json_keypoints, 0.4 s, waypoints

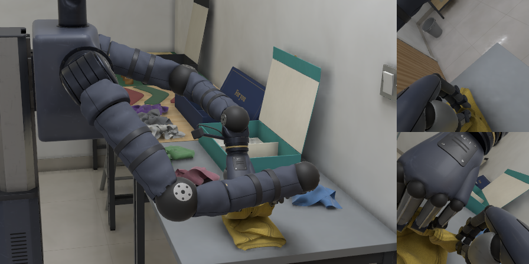R 535 -198 891, 3 39 -92, 6 92 39, 0, tips 15 45 122, 21 58 126, 4 55 124, -12 51 122, -28 53 109. L 426 -193 890, 1 21 -98, 7 97 21, 0, tips 16 -44 122, 21 -57 125, 4 -56 125, -13 -52 122, -28 -54 109. Base. Camera -38 -1567 1556, 25 92 -31, 97 -25 2
{"right": {"points": [531.8, -244.6, 1001.4, 534.8, -207.3, 886.9, 536.1, -188.9, 894.7], "thumb": [15.1, 44.6, 121.9], "index": [21.0, 58.2, 125.9], "middle": [4.2, 54.7, 124.5], "ring": [-12.4, 50.9, 121.8], "little": [-27.6, 53.2, 109.5]}, "left": {"points": [424.2, -218.3, 1007.7, 426.5, -182.8, 892.6, 425.2, -202.3, 888.3], "thumb": [16.2, -43.7, 122.0], "index": [21.4, -56.6, 125.3], "middle": [3.9, -56.3, 124.5], "ring": [-12.6, -51.5, 121.6], "little": [-27.9, -53.6, 109.1]}, "base": [0.0, 0.0, 0.000]}

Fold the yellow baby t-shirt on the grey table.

{"right": {"points": [530.1, -272.7, 958.9, 532.8, -232.0, 845.7, 534.1, -213.8, 854.0], "thumb": [17.1, 58.6, 115.8], "index": [20.3, 45.6, 121.5], "middle": [4.5, 49.9, 122.2], "ring": [-12.4, 50.8, 121.8], "little": [-27.5, 53.1, 109.5]}, "left": {"points": [421.7, -248.1, 966.1, 424.7, -208.6, 852.4, 423.4, -227.9, 847.4], "thumb": [17.1, -57.8, 115.9], "index": [20.4, -44.7, 120.5], "middle": [4.2, -52.0, 122.6], "ring": [-12.6, -52.3, 121.5], "little": [-27.8, -53.6, 109.1]}}
